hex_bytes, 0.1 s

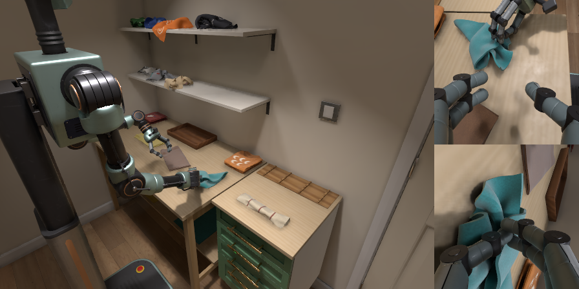R -149 764 1055, -9 54 83, -5 -84 54, 0, tips 0 -2 142, 12 2 143, -12 7 145. L -305 654 1132, 59 73 -34, -62 15 -77, 44, tips 0 31 146, 12 -30 147, -12 -30 147. Base. Camera 816, -1 48 88, 100 3 0

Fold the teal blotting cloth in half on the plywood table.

7FB8067F2800800800FFF8007F181D80080980D80081880D800800800800800800A6E800800800800800800800800800800800800
